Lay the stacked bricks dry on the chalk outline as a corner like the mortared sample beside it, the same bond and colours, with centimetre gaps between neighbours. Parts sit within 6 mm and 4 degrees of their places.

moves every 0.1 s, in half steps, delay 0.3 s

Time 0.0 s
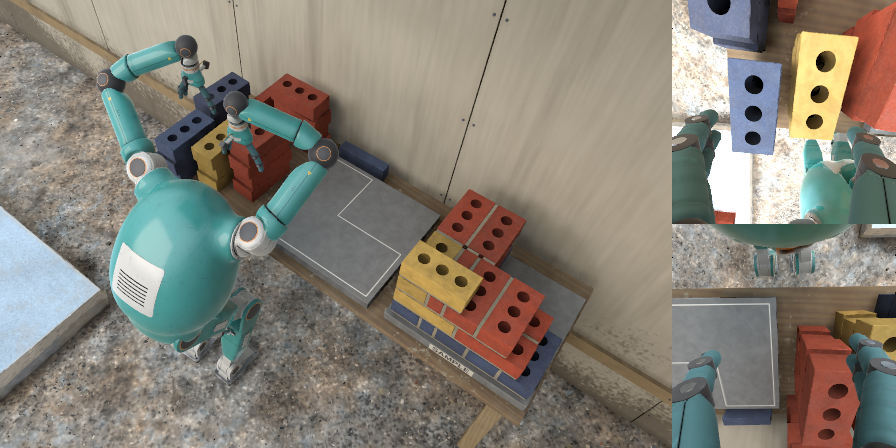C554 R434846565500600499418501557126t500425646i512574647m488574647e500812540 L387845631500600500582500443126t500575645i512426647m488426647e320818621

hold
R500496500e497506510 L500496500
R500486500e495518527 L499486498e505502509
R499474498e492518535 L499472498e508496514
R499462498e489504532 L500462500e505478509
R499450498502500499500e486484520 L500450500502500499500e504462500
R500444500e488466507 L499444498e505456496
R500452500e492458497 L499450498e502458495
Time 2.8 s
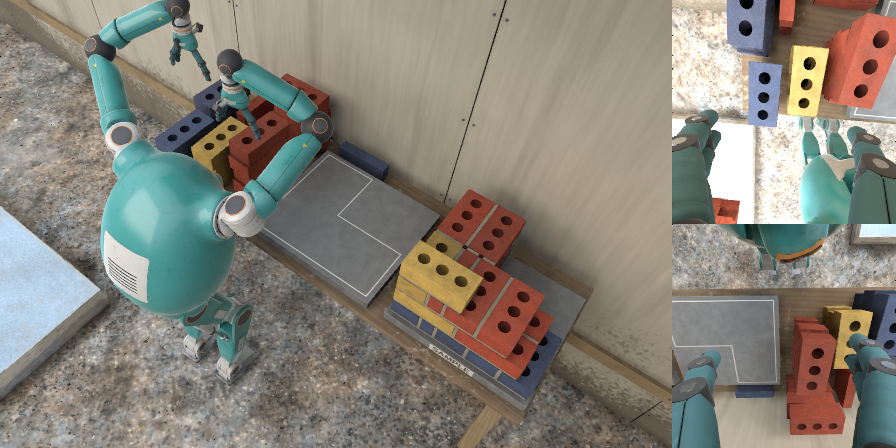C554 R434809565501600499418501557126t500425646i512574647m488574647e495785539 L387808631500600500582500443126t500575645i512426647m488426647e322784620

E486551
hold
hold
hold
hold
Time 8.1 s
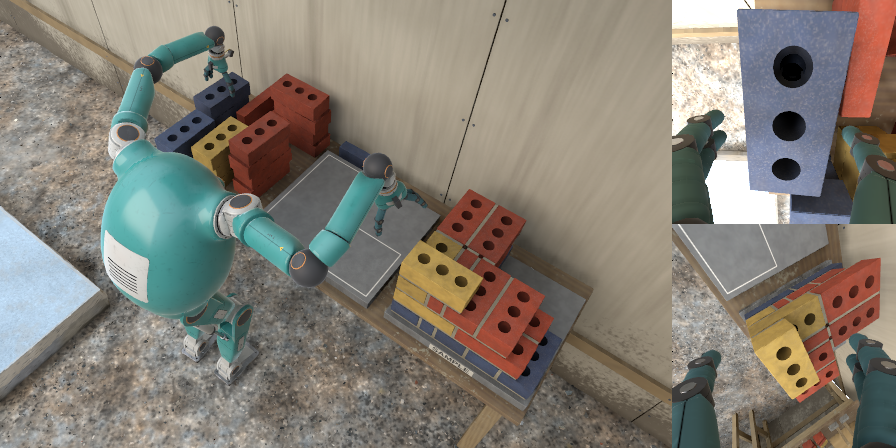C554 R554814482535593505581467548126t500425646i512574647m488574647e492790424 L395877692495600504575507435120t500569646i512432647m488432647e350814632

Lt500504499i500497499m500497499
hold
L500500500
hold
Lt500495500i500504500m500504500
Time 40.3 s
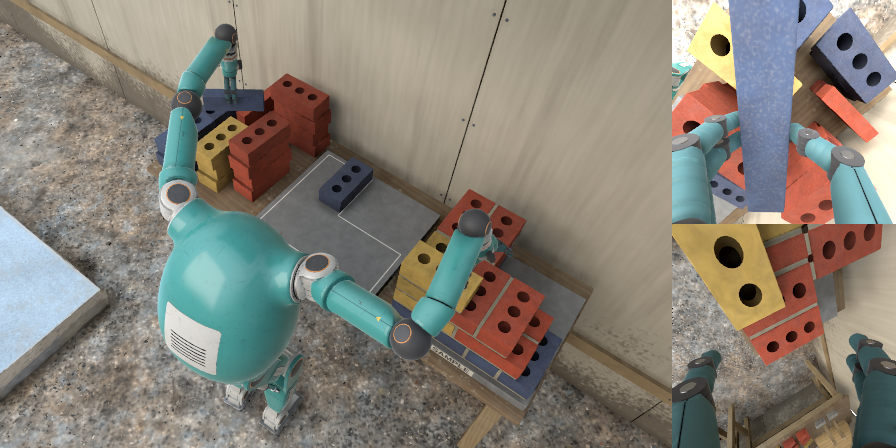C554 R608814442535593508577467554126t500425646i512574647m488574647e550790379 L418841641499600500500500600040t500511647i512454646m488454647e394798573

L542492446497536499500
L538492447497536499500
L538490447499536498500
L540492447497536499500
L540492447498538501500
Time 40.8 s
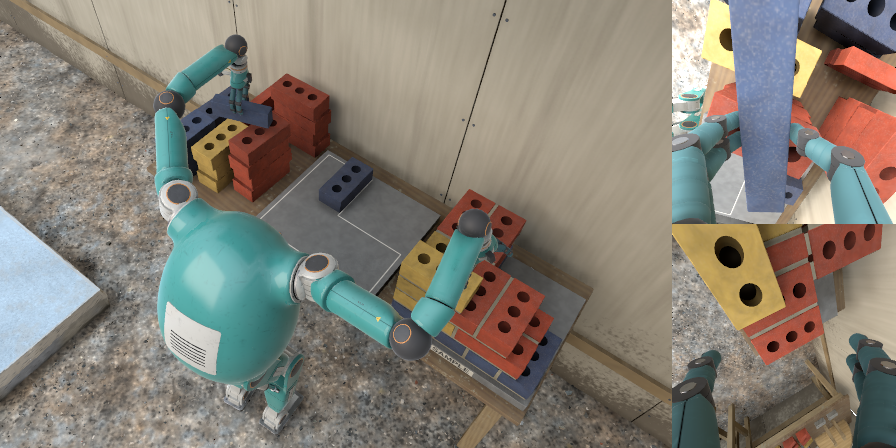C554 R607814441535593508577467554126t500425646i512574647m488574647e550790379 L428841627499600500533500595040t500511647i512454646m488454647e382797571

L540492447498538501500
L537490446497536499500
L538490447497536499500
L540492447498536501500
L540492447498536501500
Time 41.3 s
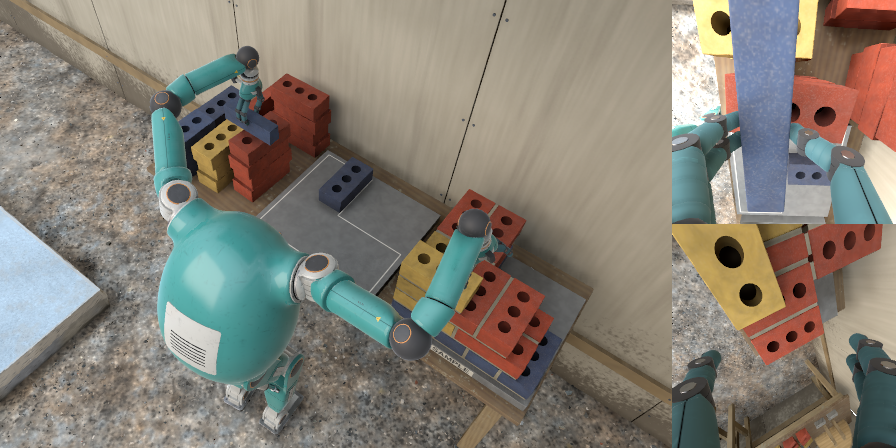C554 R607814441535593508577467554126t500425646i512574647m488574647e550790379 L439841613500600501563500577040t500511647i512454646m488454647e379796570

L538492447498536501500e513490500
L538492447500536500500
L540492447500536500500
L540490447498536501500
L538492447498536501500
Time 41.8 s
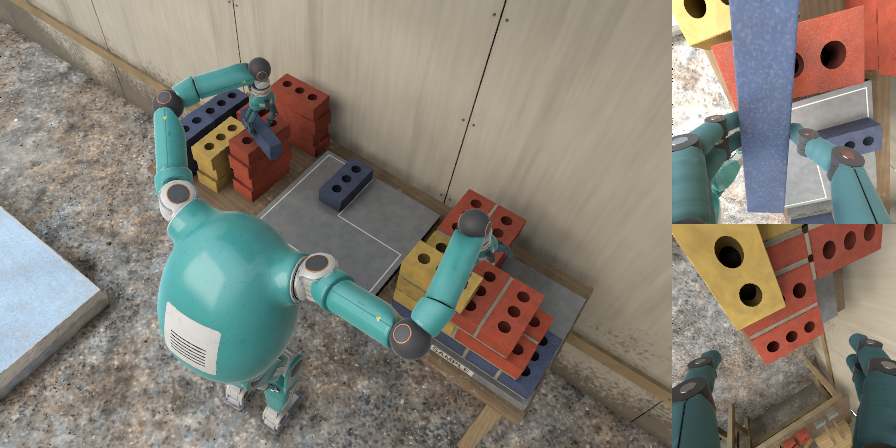C554 R607814441535593508577467554126t500425646i512574647m488574647e550790379 L449841599500600500586500551040t500511647i512454646m488454647e381796571

L538492447498538501500
L538492447498538501500
L540492447501536502500
L540494447501536502500
L538504447498536501500
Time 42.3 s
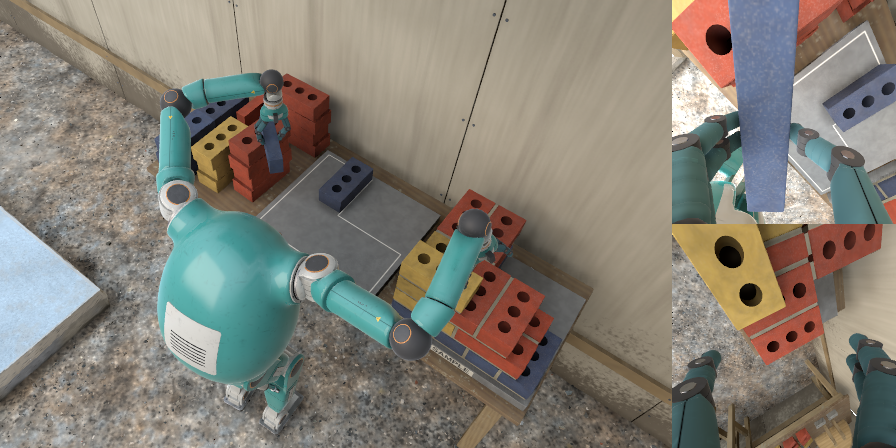C554 R607814441535593508577467554126t500425646i512574647m488574647e550790379 L460841585500600500598499518040t500511647i512454646m488454647e387795571

L538520447498536501500e533504503
L538546447501536502500e534514504
L538566447501536502500e539530507
L536576448498536501500e541538506
L536580448500536500500e544540505
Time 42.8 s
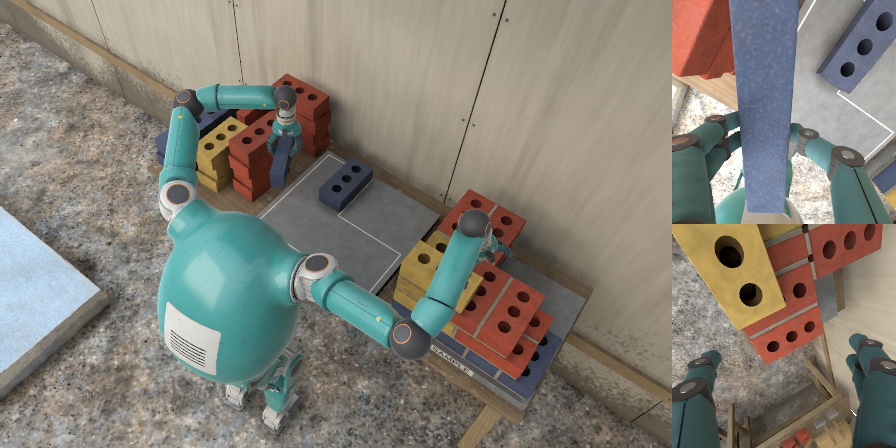C554 R607814441535593508577467554126t500425646i512574647m488574647e550790379 L471845571500600500599500484040t500511647i512454646m488454646e396796572

L539580449500536500500e548540501
L537580450501534502500e549540499
L530572459500528500500e544540497
L520572467501522502500e533542498
L513548482501512502500e521528499
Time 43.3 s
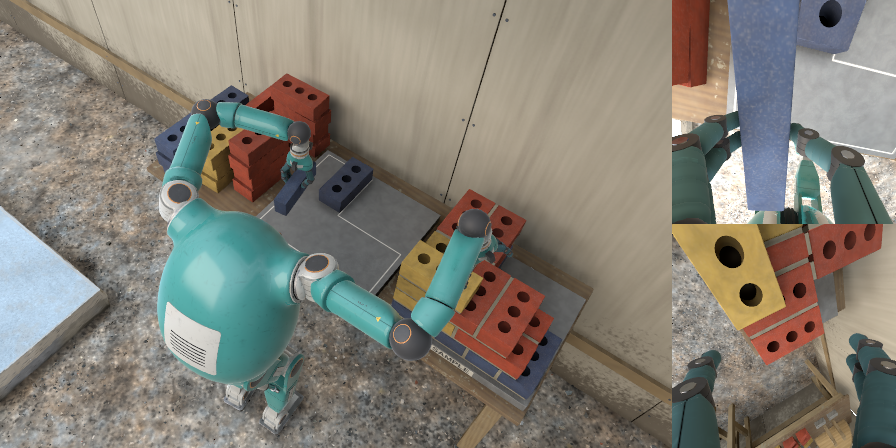C554 R607814441535593508577467554126t500425646i512574647m488574647e550790379 L482869557500600500587500451040t500511647i512454646m488454647e408807574

L504522492500504500500e510512498
L500502500e502500499
L497496499e502498499
Le502496499
hold
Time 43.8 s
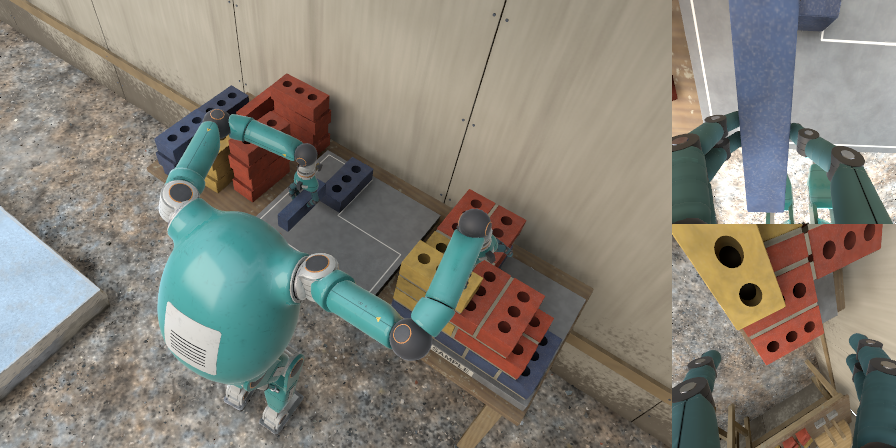C554 R608814441535593508577467554126t500425646i512574647m488574647e550790379 L486884551500600500580500439040t500511647i512454646m488454647e415817574

L500494500
L503500501503500501500
L503508501
L501522502
L501536502
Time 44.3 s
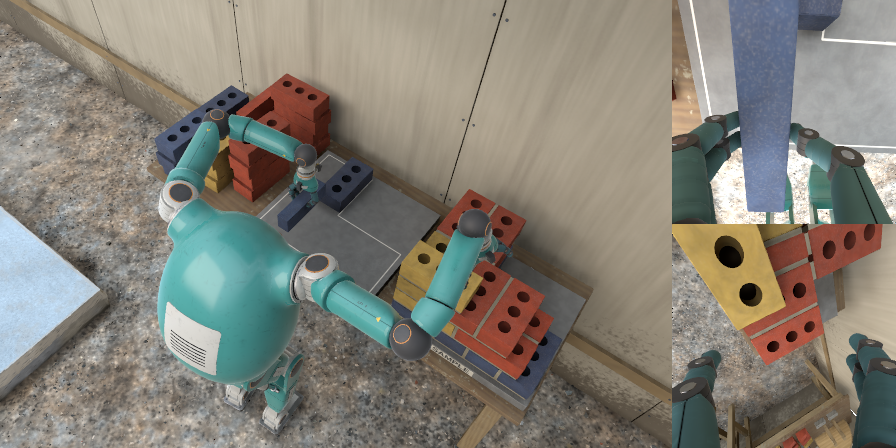C554 R607814441535593508577467554126t500425646i512574647m488574647e550790379 L486884551501600500580500440040t500511647i512454646m488454647e415817574

L500540500
L499540498
L499540498
L500538500
L500526500
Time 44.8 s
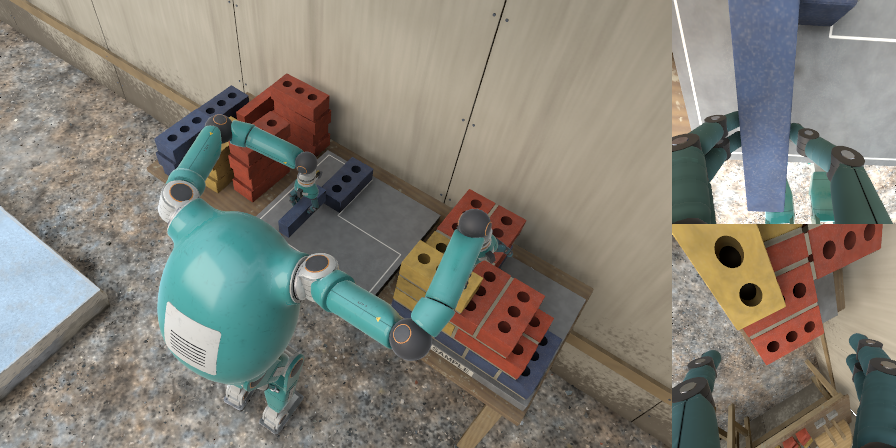C554 R608814441535593508577467554126t500425646i512574647m488574647e550790379 L486895552500600500580500440040t500511647i512454646m488454647e416822573

L499514498
L500502500
hold
hold
hold
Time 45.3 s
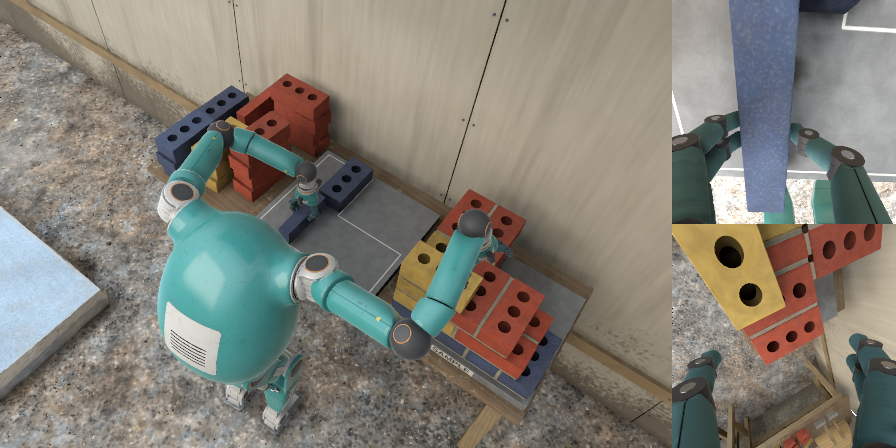C554 R607814441535593508577467554126t500425646i512574647m488574647e550790379 L486904552500600500580500440040t500511647i512454646m488454646e417828573

Lt500517500i500487500m500487500
Lt500521502i500483499m500483499
Lt500527503i500480497m500480497
L497508499502500499500t500528502i500491499m500491499
Lt500524498i500502500m500502500
Lt500521496i500507501m500507501
Lt500512497i500507501m500507501
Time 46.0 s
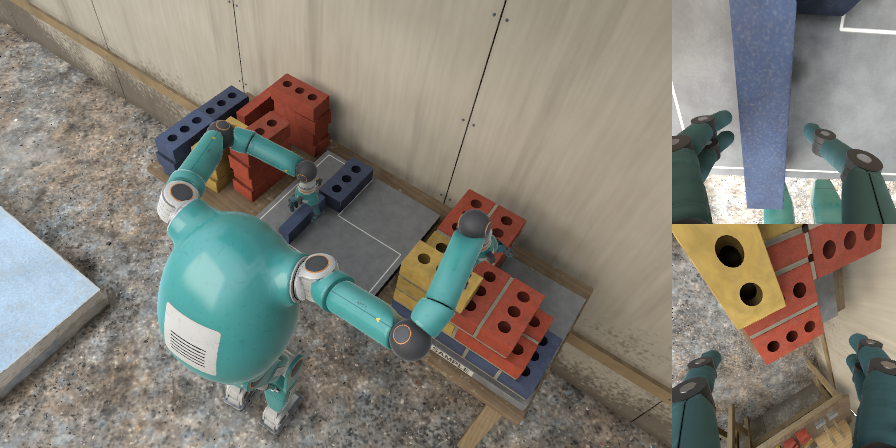C554 R607814441535593508577467554126t500425646i512574647m488574647e550790379 L486903552501600501580500440078t500533649i512438645m488438645e417828573

Lt500505498
hold
hold
hold
hold
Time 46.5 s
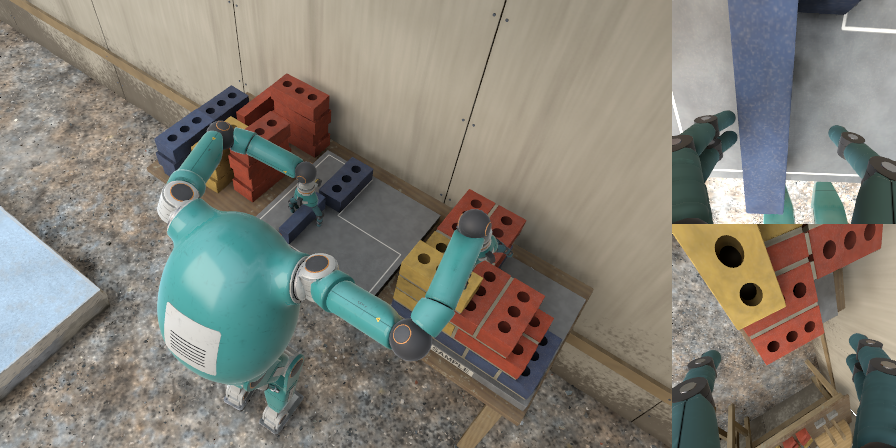C554 R607814441535593508577467554126t500425646i512574647m488574647e550790379 L486904552501600502580500440094t500555645i512444646m488444646e417828573

L502498499
L502496499
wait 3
L501490502t500510500i500492500m500492500
L501478502t500512500i500488500m500488500
L500452500t500512500
L496428501t500507500e493452505
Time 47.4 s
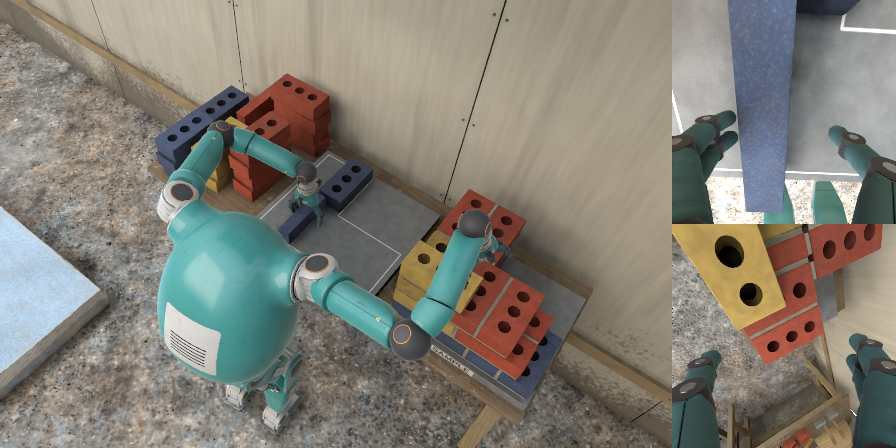C554 R607814441535593508577467554126t500425646i512574647m488574647e550790379 L486904552501600502580500440094t500555645i512444646m488444646e417828573

L486412509
L473410519
L456414531501500502500
L444422538501500504500
L439426542
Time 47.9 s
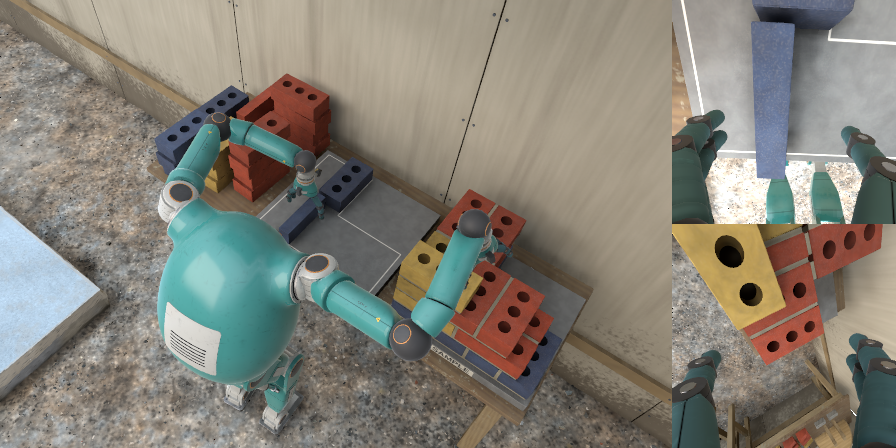C554 R608814441535593508577467554126t500425646i512574647m488574647e550790379 L485889553501600502580500440120t500569645i512432646m488432647e414819574

L438428545501500504500
L434428546502500506500
L432434547
L428448553501502504500
L421464557502502506500e430476484
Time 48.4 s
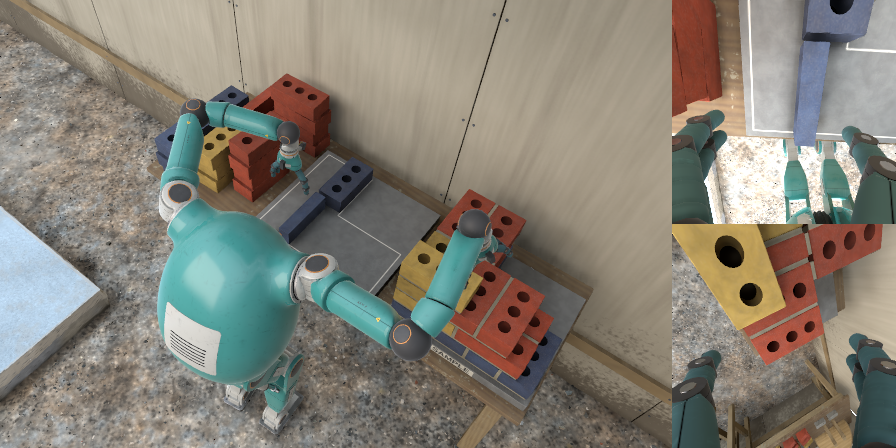C554 R607814441535593508577467554126t500425646i512574647m488574647e550790379 L470867563499600503580502440120t500569645i512432646m488432647e398806575

L415482559
L415494559
L414502560
L414500562
L414500560
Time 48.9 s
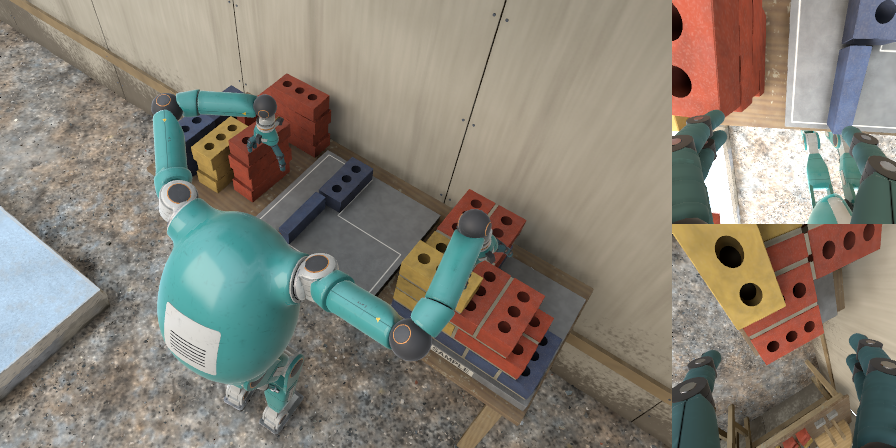C554 R607814441535593508577466554126t500425646i512574647m488574647e550789379 L449854577496600505579506439120t500569645i512432646m488432647e378799571

L414500560
L414500560
L414500562
L412498563e464490473
L414500560
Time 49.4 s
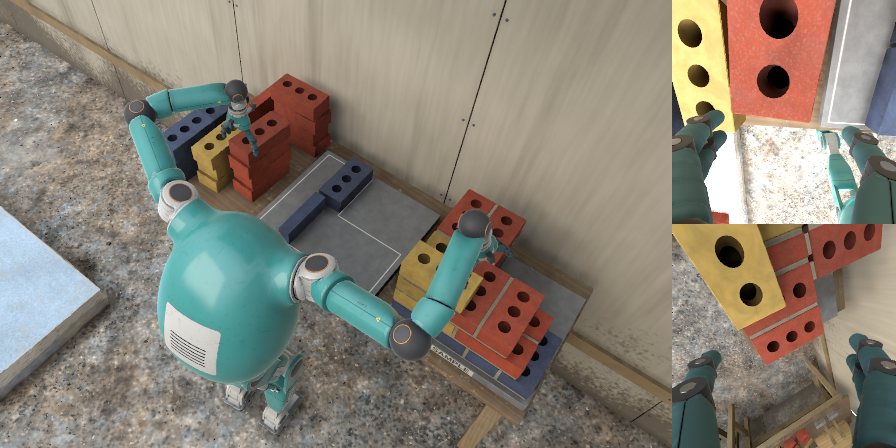C554 R607814441535593508577467554126t500425646i512574647m488574647e550790379 L425854594495600504579506439120t500569645i512432646m488432647e359800563

L415502559
L414506560
L414516560503502501500
L415526559
L417538557
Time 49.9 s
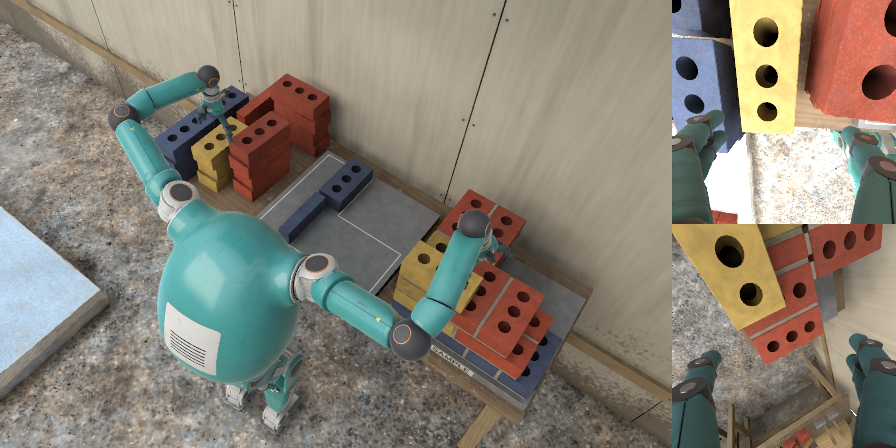C554 R607814441535593508577467554126t500425646i512574647m488574647e550790379 L401854610495600504579506439120t500569645i512432646m488432647e350799557

L422544555
L425544551501500502500
L434536546
L454524532
L477512517
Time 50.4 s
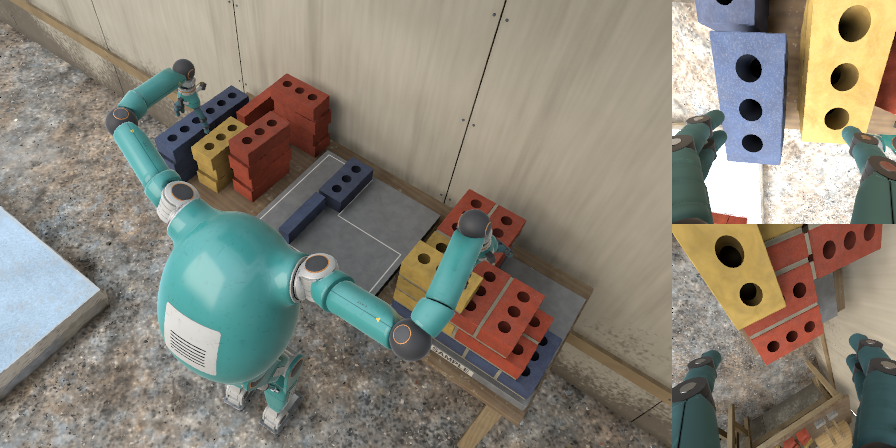C554 R607814441535593508577467554126t500425646i512574647m488574647e550790379 L378862626495600504578506438120t500569645i512432646m488432647e348802557

L491504505
hold
hold
hold
L500508500
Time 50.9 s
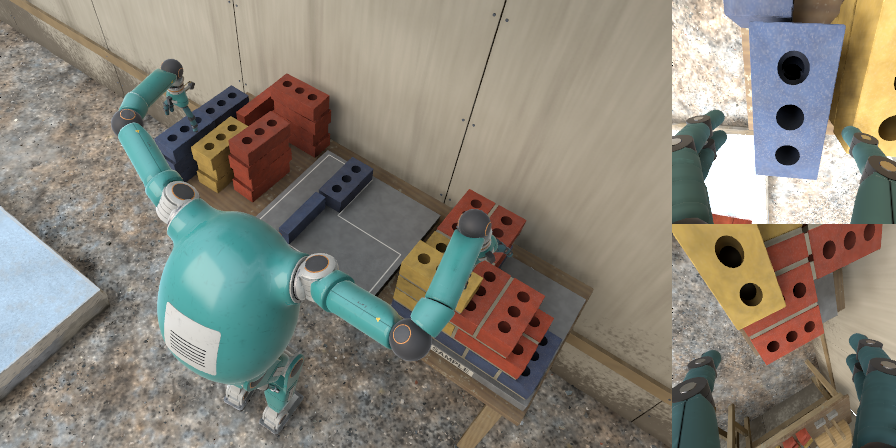C554 R607814441535593508577467554126t500425646i512574647m488574647e550790379 L368868633495600504578507438120t500569645i512432646m488432647e351806559

L502520499
L502540499
L500556500
L500564500e505516507
L500560500e507512508
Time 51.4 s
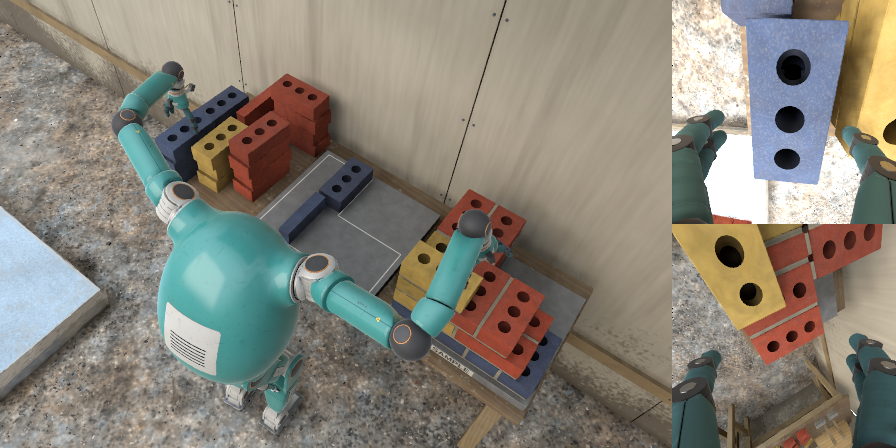C554 R607814441535593508577467554126t500425646i512574647m488574647e550790379 L368871633495600505578507438120t500569645i512432646m488432647e350806559

L500544500
L497528499
L497514499
L500504500
hold
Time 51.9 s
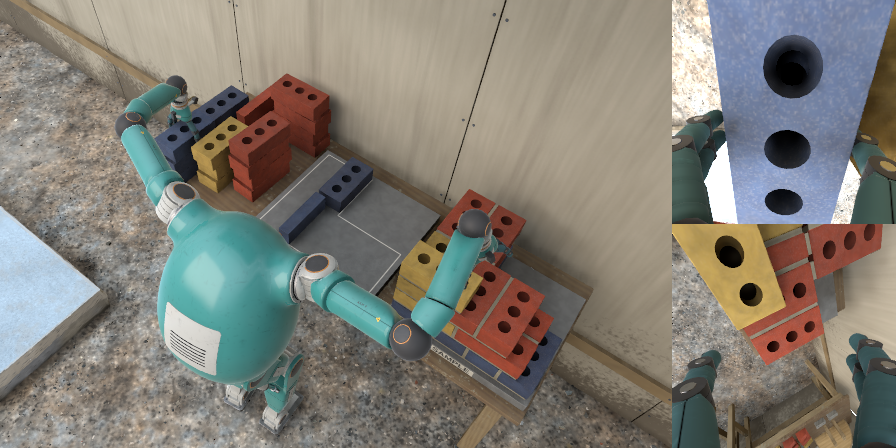C554 R607814441535593508577467554126t500425646i512574647m488574647e550790379 L368886633495600504578507438120t500569645i512432646m488432647e352810561

hold
Lt500494500i500505500m500505500
hold
Li500505500m500505500
Lt500497500i500505500m500505500
Lt500503500i500505500m500505500
Li500505500m500505500
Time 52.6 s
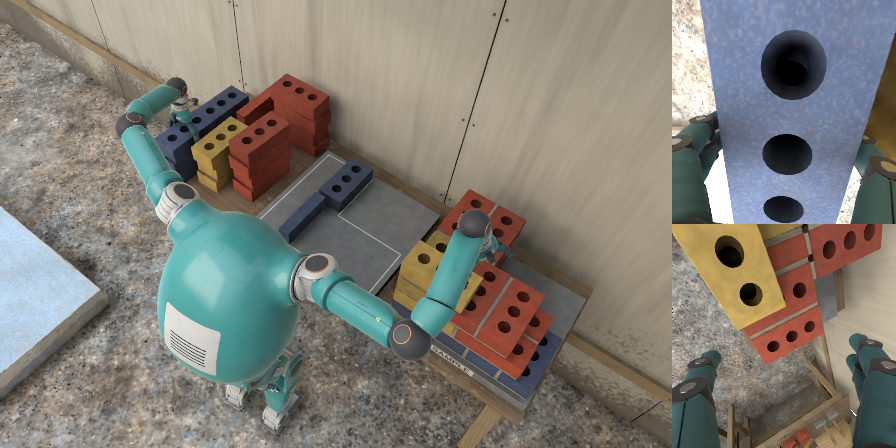C554 R607814441535593508577467554126t500425646i512574647m488574647e550790379 L368887633495600505578507438110t500564645i512437647m488437647e352811561

Li500505500m500505500
Li500505500m500505500
Li500505500m500505500
Li500505500m500505500
Li500505500m500505500
Lt500498500i500501500m500501500
Lt500482502i500510501m500510501
Lt500467501i500520500m500520500
Lt500459499i500530498m500530498
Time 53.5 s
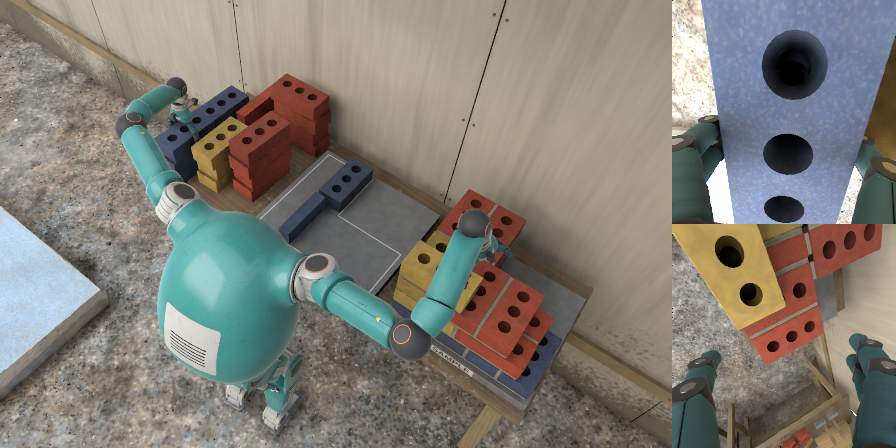C554 R607814441535593508577467554126t500425646i512574647m488574647e550790379 L368887633495600505578507438103t500568645i512447646m488447646e352811561

Li500531498
L498496501t500461498i500533497m500533497
L498492501
L498488501
L498484501
L498480501
L499476503
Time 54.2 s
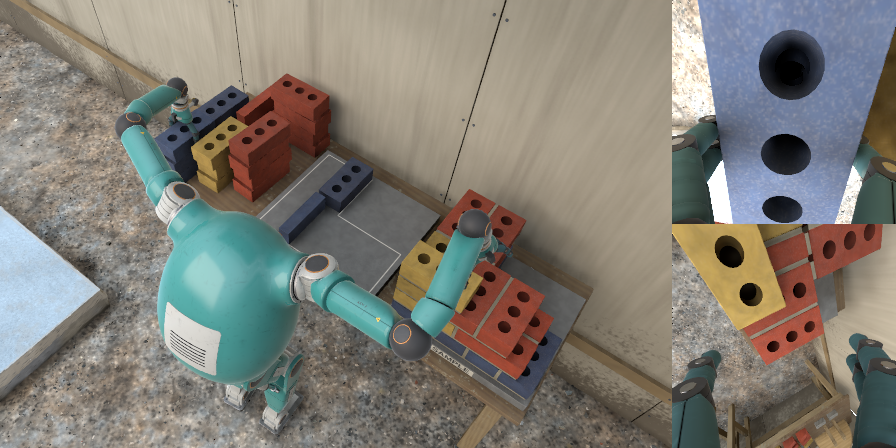C554 R607814441535593508577467554126t500425646i512574647m488574647e550790379 L368887633494600505578507438096t500561646i512448646m488448647e352811561

L501472502t500460497i500531497m500531497
L504470499
L503468497
L503454497
L504448499
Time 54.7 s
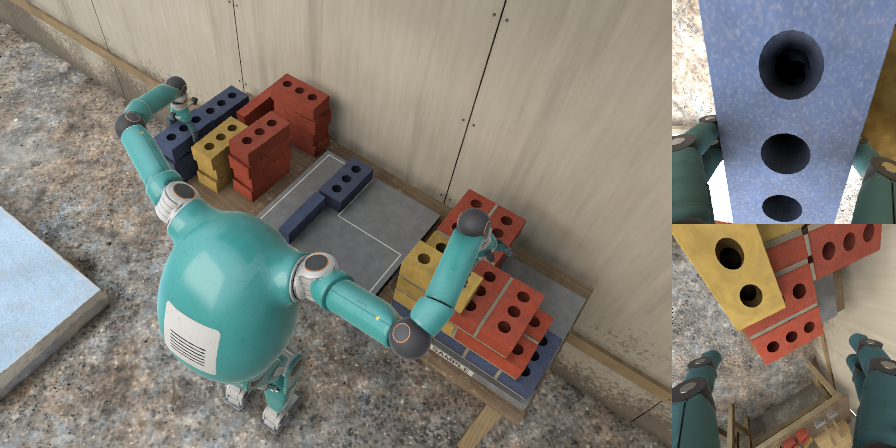C554 R607813442535593508577467554126t500425646i512574647m488574647e550790379 L367886634494600504578507438096t500561646i512447647m488448647e351810561

L504446499
L501448497
L501440497
L501438497
L503438497
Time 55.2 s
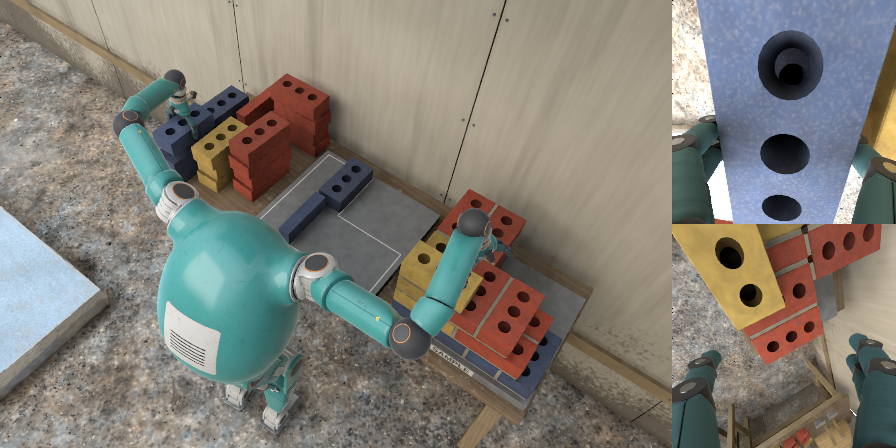C554 R607813442535593508577467554126t500425646i512574647m488574647e550790379 L368878634495600505578507438096t500561646i512447647m488447647e351808560

L502438495
L501438497
L501438497
L503438497
L508438493
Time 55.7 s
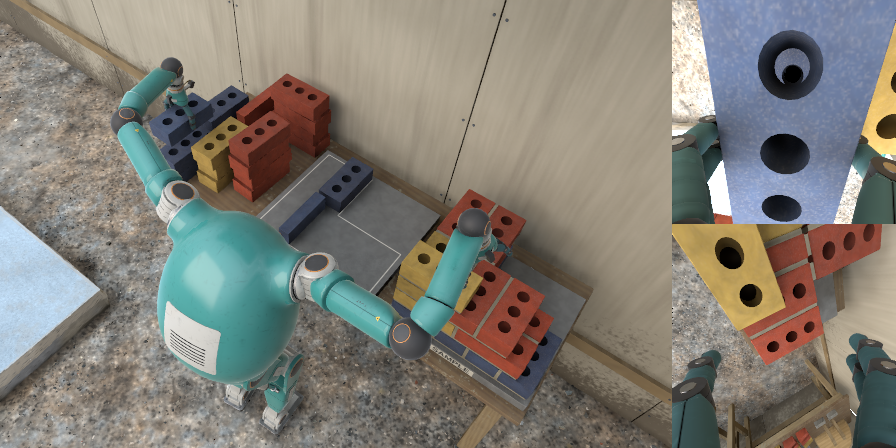C554 R607813442535593508577467554126t500425646i512574647m488574647e550790379 L368865634495600505578507438096t500561646i512447647m488447647e350804559

L517440487
L535444474
L561452458
L580460445
L590470439
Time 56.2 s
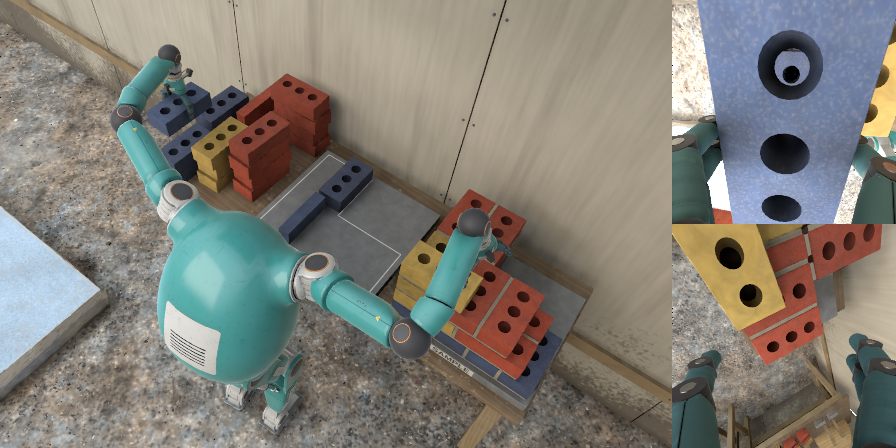C554 R607813442535593508577467554126t500425646i512574647m488574647e550790379 L369852633495600505578507438096t500560646i512447647m488447647e351801558

L591478436
L593484435e507490502
L591486436e513488506
L592486438
L592484438
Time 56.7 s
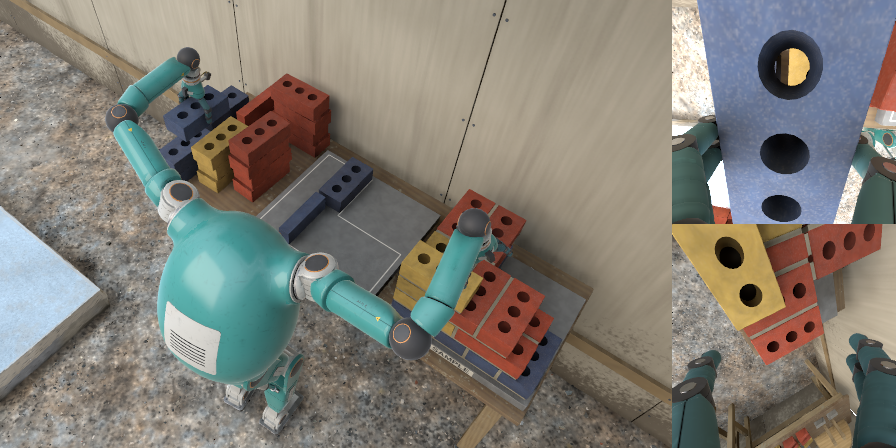C554 R607814442535593508577467554126t500425646i512574647m488574647e550790379 L389847619494600505578508438096t500560646i512447647m488447647e349798556

L591486436
L590484437499498498500
L591486436
L590486439e551496528
L590486439e559490527
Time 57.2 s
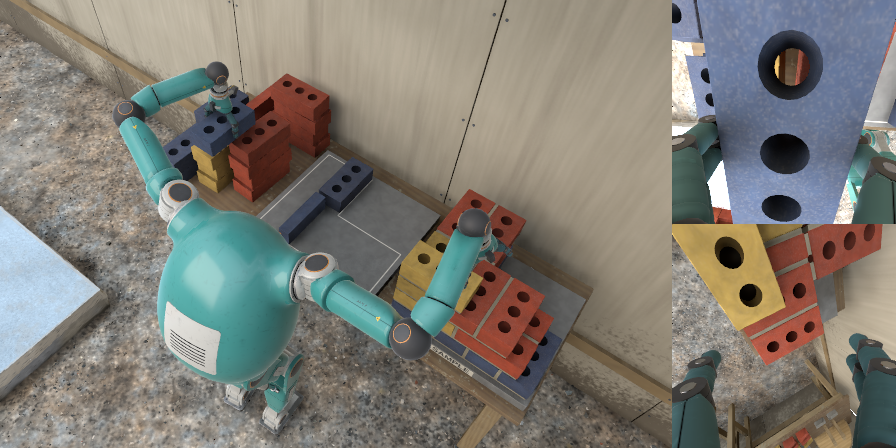C554 R607814442535593508577467554126t500425646i512574647m488574647e550790379 L414847603494600505578508438096t500560646i512447647m488447647e355797560

L591484436e563492526
L591486436e569496525
L588490437e574494521
L586498438e577496518
L578520445e575510517
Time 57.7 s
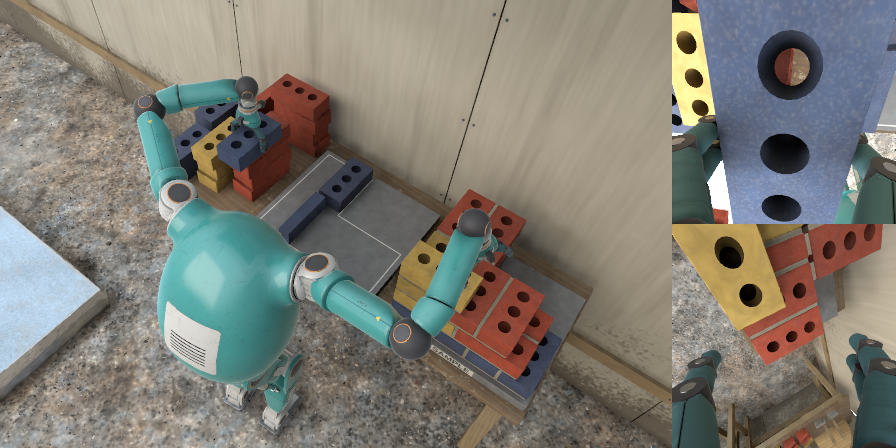C554 R607814442535593508577467554126t500425646i512574647m488574647e550790379 L439847586494600505579508439096t500560646i512447647m488447647e370797568

L561548458e559522514
L539568473e538530511
L515574488e518534508
L502578495e507536506
L497576499e501536504
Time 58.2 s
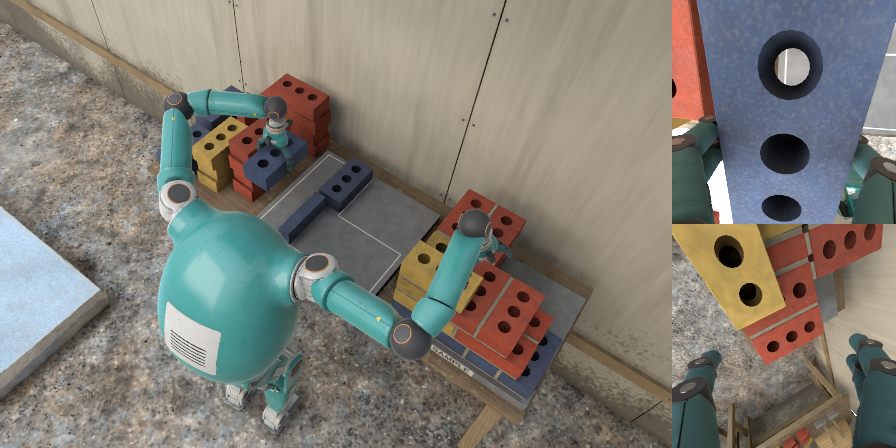C554 R608814441535593508577467554126t500425646i512574647m488574647e550790379 L461854571494600505579508439096t500560646i512447647m488447647e390800573

L497574499e501536504
L497576499e501538504
L499574498e510540503
L499568498e509538501
L499554498e506530500
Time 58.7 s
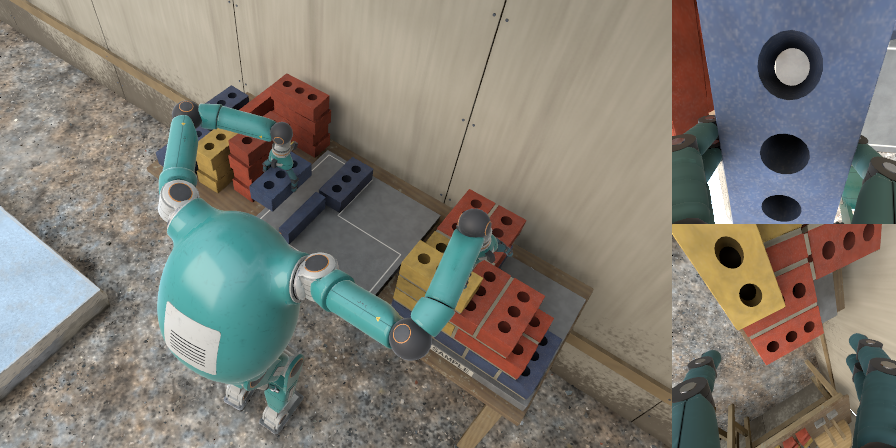C554 R607814441535593508577467554126t500425646i512574647m488574647e550790379 L463879570495600505579507439096t500560646i512447647m488447647e393811575

L499530498e502518499
L500506500e502504499
L499492498e502496499
Le502494499
hold
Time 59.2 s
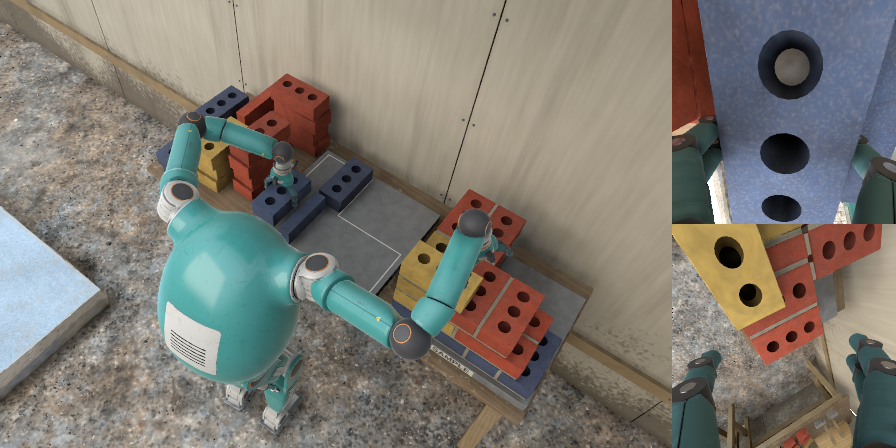C554 R607814442535593508577467554126t500425646i512574647m488574647e550790379 L463899570495600505579507439096t500560646i512447647m488447647e394822575

hold
L499494496501498502500
L499504496
L499520496
L499528498
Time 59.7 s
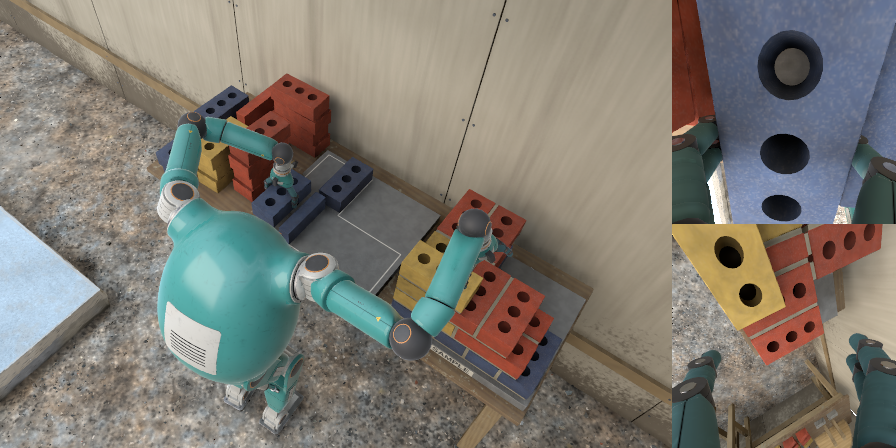C554 R607814442535593508577467554126t500425646i512574647m488574647e550790379 L463900570495600505579507439096t500560646i512447647m488447647e394822575

L499524498
L499510498
L501496497
hold
hold
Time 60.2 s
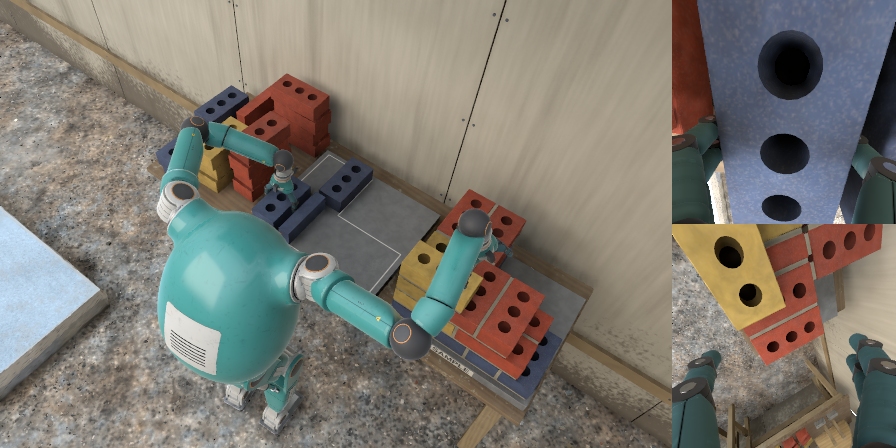C554 R608814442535593508577467554126t500425646i512574647m488574647e550790379 L462908570493600505580508440096t500560646i512447647m488447647e396827575

hold
hold
hold
L501484497
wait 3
L501498497502500499500t500480501i500516500m500516500
Lt500501500i500500501m500500501
Lt500502500i500499500m500499500
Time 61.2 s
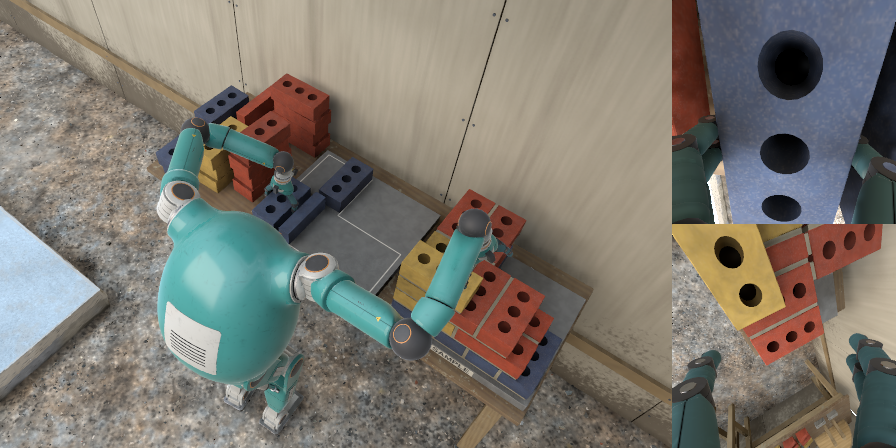C554 R607814442535593508577467554126t500425646i512574647m488574647e550790379 L462909570494600505579508440096t500560646i512447647m488447647e396828575

Lt500503500i500498500m500498500
Lt500504500i500498500m500498500
Lt500506500i500493500m500493500
Lt500502500i500492500m500492500
Li500495500m500495500
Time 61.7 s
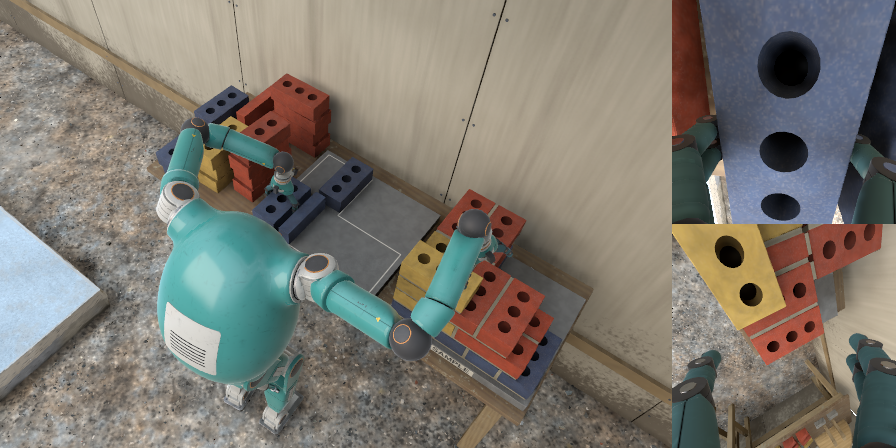C554 R607814441535593508577467554126t500425646i512574647m488574647e550790379 L463909570494600506580508440102t500563645i512444647m488444647e396827575

L498500501t500498500
Lt500498500
L500494500
L500484500
L498472501493500494500e484478502
L496466501485500482500
